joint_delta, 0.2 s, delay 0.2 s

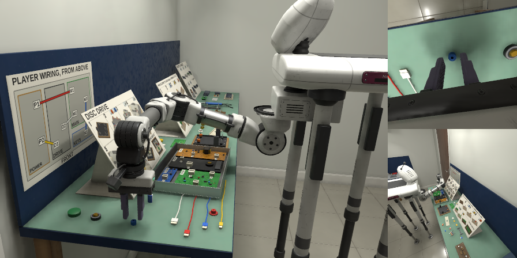R joints -1 107 -90 89 -73 90 -5, 617 404 852, 0 1 -100, 100 8 0, 28. Torso joints 480. Base. Camera 360 1076 1312, 14 -94 -30, -99 -15 2

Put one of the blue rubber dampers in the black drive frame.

R501489489509488486504500 B500500500
